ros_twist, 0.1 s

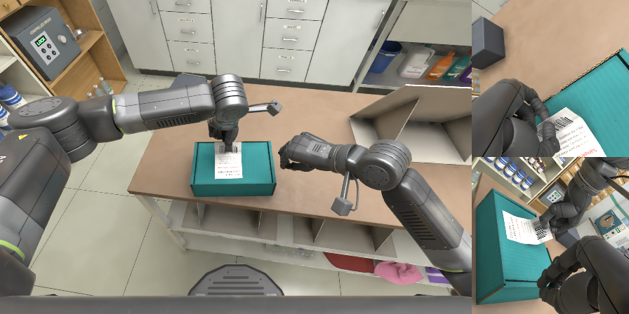R 376 -133 971, 30 17 -94, 50 81 31, 0, tips 15 42 124, 23 51 125, 6 50 125, -10 41 60, -22 41 55. L 443 23 946, -31 7 -95, -95 -11 31, 0, tips 19 -46 104, 18 -58 108, 6 -45 63, -10 -43 56, -22 -42 51. Base. Head 0 55. Camera 65 -1 1453, 57 0 -82, 0 -100 0

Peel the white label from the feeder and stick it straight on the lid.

right_twist: {linear: {x: 0.000, y: 0.000, z: 0.000}, angular: {x: 0.00, y: 0.00, z: 0.00}}
right_gripper: {position: 0.000}
right_thumb: {thumb_x: 0.000, thumb_y: 0.000, thumb_z: 0.000}
right_index: {index_x: 0.000, index_y: 0.000, index_z: 0.000}
right_middle: {middle_x: 0.000, middle_y: 0.000, middle_z: 0.000}
right_ring: {ring_x: 0.000, ring_y: 0.000, ring_z: 0.000}
right_little: {little_x: 0.000, little_y: 0.000, little_z: 0.000}
left_twist: {linear: {x: 0.004, y: -0.004, z: -0.008}, angular: {x: 0.00, y: 0.00, z: 0.00}}
left_gripper: {position: 0.000}
left_thumb: {thumb_x: 0.000, thumb_y: 0.000, thumb_z: 0.000}
left_index: {index_x: 0.000, index_y: 0.000, index_z: 0.000}
left_middle: {middle_x: 0.000, middle_y: 0.000, middle_z: 0.000}
left_ring: {ring_x: 0.000, ring_y: 0.000, ring_z: 0.000}
left_little: {little_x: 0.000, little_y: 0.000, little_z: 0.000}
cmd_vel: {linear: {x: 0.000, y: 0.000}, angular: {z: 0.00}}
head: {pan: 0.00, tilt: 0.00}
